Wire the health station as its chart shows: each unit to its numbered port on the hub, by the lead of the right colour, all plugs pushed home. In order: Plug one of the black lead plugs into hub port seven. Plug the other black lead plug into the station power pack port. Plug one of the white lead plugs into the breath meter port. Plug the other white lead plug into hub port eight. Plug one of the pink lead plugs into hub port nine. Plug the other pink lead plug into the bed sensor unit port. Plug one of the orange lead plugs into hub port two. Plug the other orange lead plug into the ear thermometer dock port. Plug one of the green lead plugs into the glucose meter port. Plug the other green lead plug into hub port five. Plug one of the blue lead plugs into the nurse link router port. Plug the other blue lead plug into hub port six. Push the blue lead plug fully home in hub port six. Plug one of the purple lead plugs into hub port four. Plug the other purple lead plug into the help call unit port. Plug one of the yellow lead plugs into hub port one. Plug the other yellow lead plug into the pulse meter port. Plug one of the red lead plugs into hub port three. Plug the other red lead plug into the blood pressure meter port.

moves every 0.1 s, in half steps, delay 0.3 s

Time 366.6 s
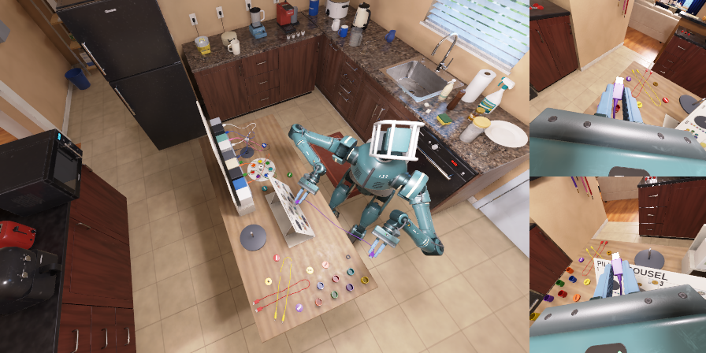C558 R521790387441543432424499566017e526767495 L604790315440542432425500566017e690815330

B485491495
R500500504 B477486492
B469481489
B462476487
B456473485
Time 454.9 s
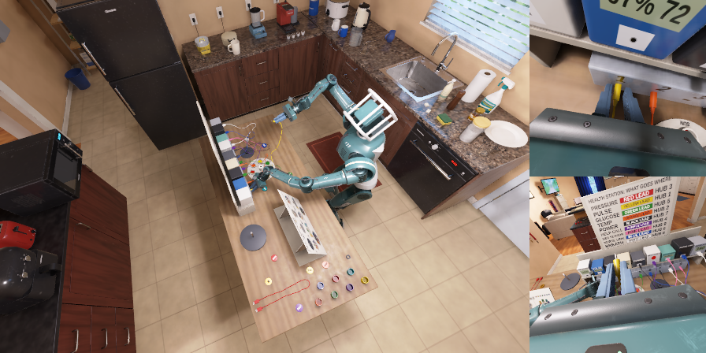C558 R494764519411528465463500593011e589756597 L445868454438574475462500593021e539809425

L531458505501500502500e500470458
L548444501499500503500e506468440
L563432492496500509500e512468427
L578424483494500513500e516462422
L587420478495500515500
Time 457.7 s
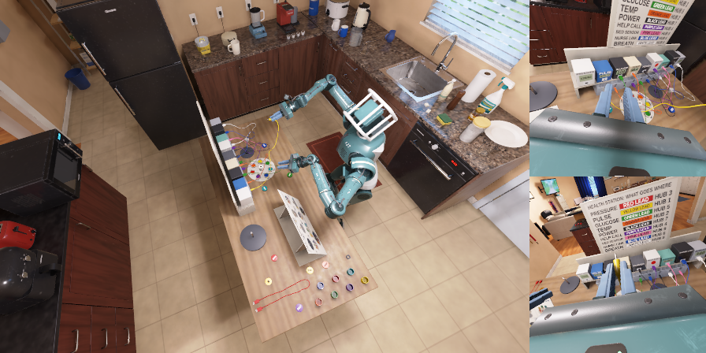C558 R488759519411528465463500593011e587754593 L497791450410541516518500598021e568781371

B500496525
B501493537
B502492548
B502490558
B502489565
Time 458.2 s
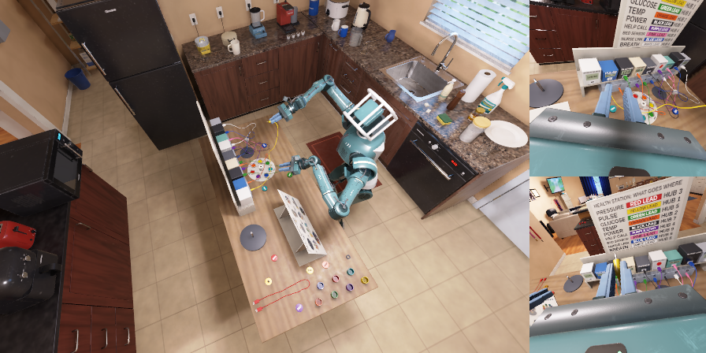C558 R486759510414528458457500590011e580754591 L500790442409541510511500599021e577781368

B503488570
B503488573
B503488574
B503488572
B502488568
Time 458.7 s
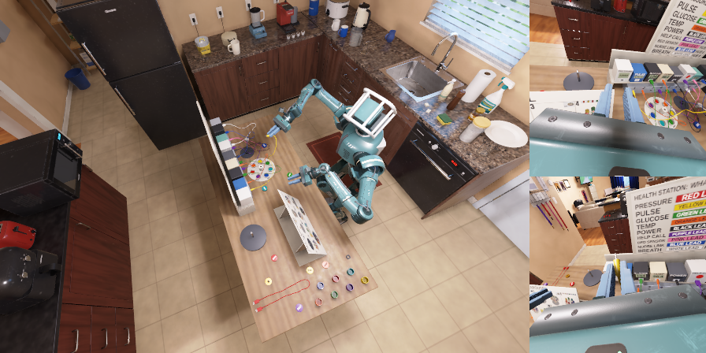C558 R484759477427529438435500576011e554754580 L515790416410541487485500599021e608781363

B502490561
B502491553
B502493543
B501495531
B500497518
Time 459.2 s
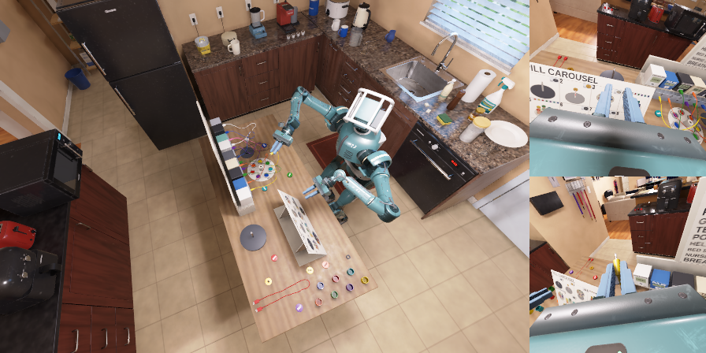C558 R491759446444529422419500558011e533754563 L535790394416541465462500592021e639782366

R500500500
hold
hold
hold
hold
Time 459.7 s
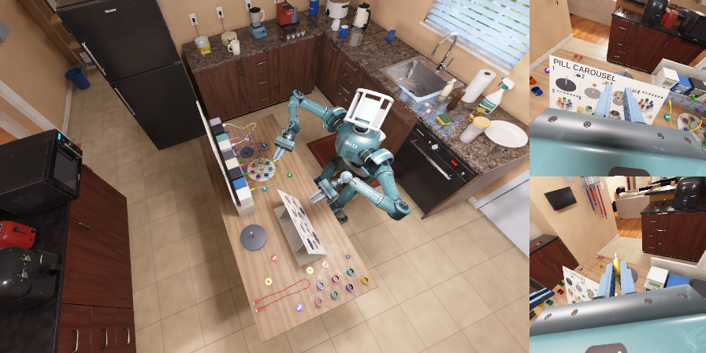C558 R494759439449528419415500553011e529754558 L541790389418541460456500590021e646782368

hold
R484498508500508500500
R461494517498518501500
R428488532498534501500
R402488543499546503500
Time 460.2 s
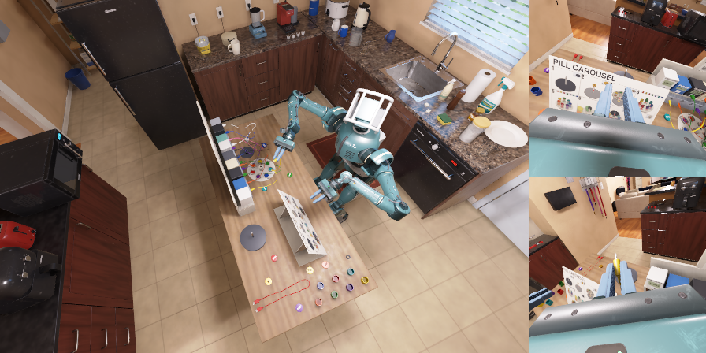C558 R492759439448528420416500555011e529754558 L541790389418541460456500590021e646781368

R392490549499550503500e503490475
R395500550500550500500e503490466
R410518545502544496500e497500464
R429544534505536492500e492510467
R451570520505524490500e489518474
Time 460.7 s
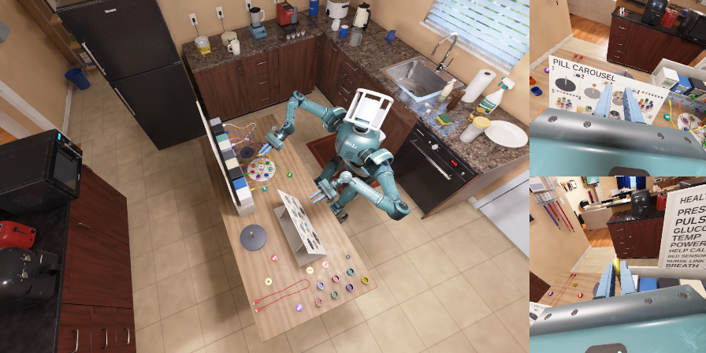C558 R467757450420527446444500583011e529752552 L541791389418541460456500590021e646782368

R470592511508514486500e486526481
R483612503507506481500e483534487
R491622501508502479500e482538490
R495626499510500478500e483540487
R496628498509500476500e483544484
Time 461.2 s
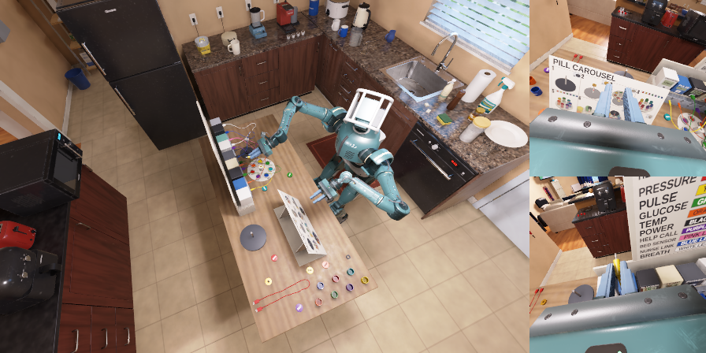C558 R454778455415540466462500593011e525758545 L541791389418541460456500590021e646781368

R498626497509500476500e484546482
R498626497510498478500e487546478
R498626497508498479500e487550475
R496624498508500479500e491554473
R495620499508500479500e492556467
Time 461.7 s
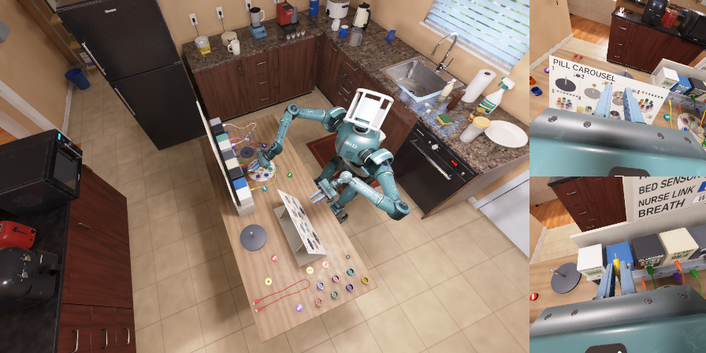C558 R453814455426560470462500593011e521770540 L541790389418541460456500590021e646781368

R495608499507500481500e495552465
R492572495505500490500e501540474
R490540495e500530481
R493514497e501512495
Re500500496
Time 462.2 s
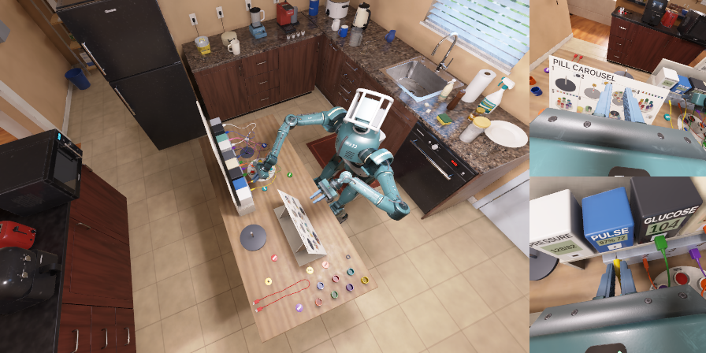C558 R451843454438574475462500593011e520784532 L541791389418541460456500590021e646782368

hold
hold
R493500497
R487502494
R483502492
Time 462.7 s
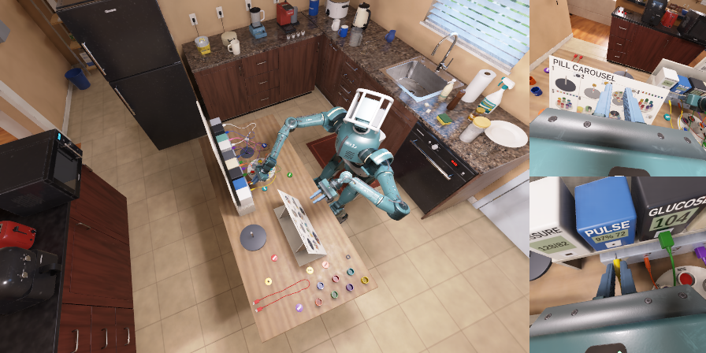C558 R450845453438574475462499593011e520786531 L541791389418541460456500590021e646781368

R484502493
R485500495
R485500495
R487500494
R487500494
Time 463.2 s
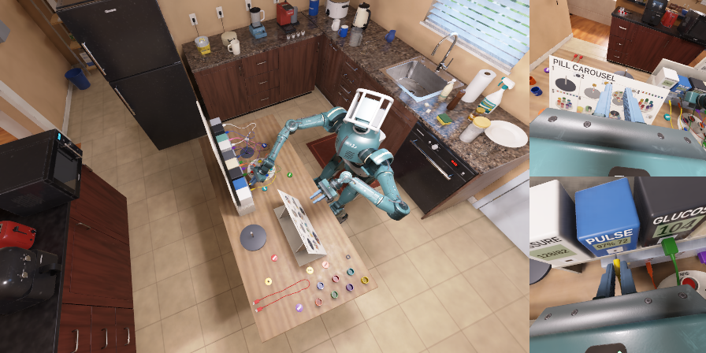C558 R446846451438574475462499593011e520788527 L541791389418541460456500590021e646782368

R485498495498500501500
R484498493
R481498493
R479498492
hold
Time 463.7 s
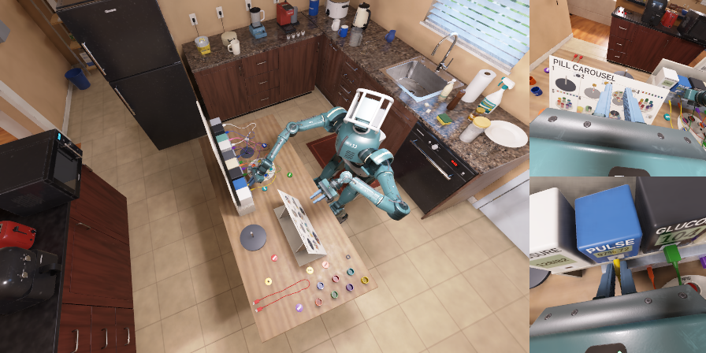C558 R443846450438575475462500593011e522791523 L542790389418541460456500590021e646781368

hold
hold
R492498498
R497498499498500504514
R499498498499500503510
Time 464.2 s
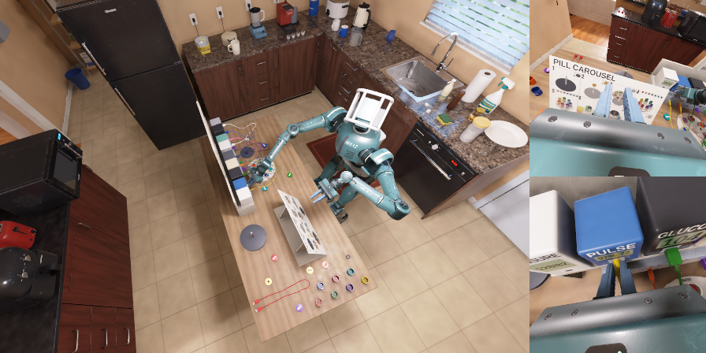C558 R443846450439575476463500593011e522792521 L542790389418541460456500590021e646781368

hold
hold
R501500502
R505490504
R513476506
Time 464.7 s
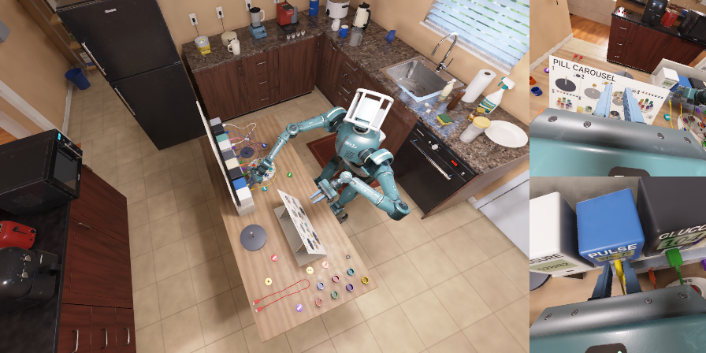C558 R442846450438574475463500593021e522791522 L541790389418541460456500590021e646781368

R521454508498500504500
R525432511497500507500e495446545
R521406511494500513500e497434542
R513386506493500519500e504434542
R512376504492500521500e507438535
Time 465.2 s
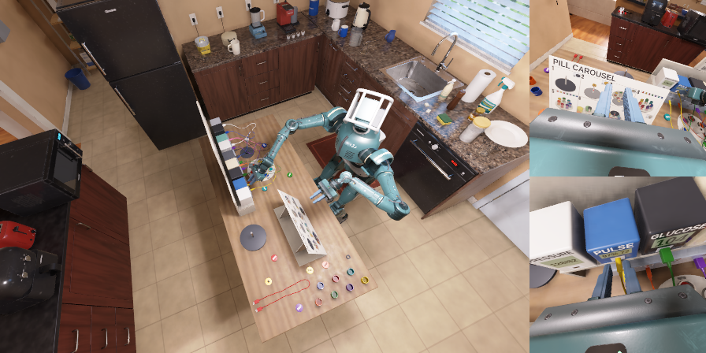C558 R447836452436572474463500593021e520783529 L541791389418541460456500590021e646782368

R510376505491500524500e510446536
R510376505491500524500e512450532
R510374505490500522500e515450528
R512374504490500522500e517452525
R511376507491500524500e518456522
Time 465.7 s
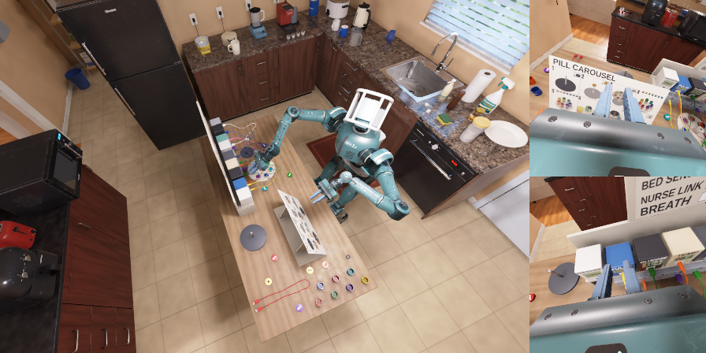C558 R450802454422554469463500593021e522767540 L541791389418541460456500590021e646782368

R513386511492500521500e517464525
R520400514493498519500e517468527 L498500501
R528424523493498516500e516474537 L499500503
R536452532496498512500e512482547 L498500504
R544482541e511490557 L497500507
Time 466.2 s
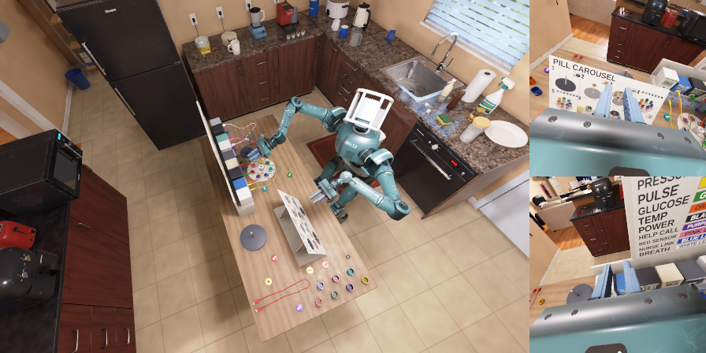C558 R455769456413534464462500592021e527755547 L541791389418541460456500590021e646781368

R549508550498498501500e510500566 L497500507499500498500
R557538559502496496500e511510575 L497500507
R565558566505496492500e511518580 L495500508
R570572570504496491500e513526583 L494500509
R569576571503496489500e517532581 L494500509
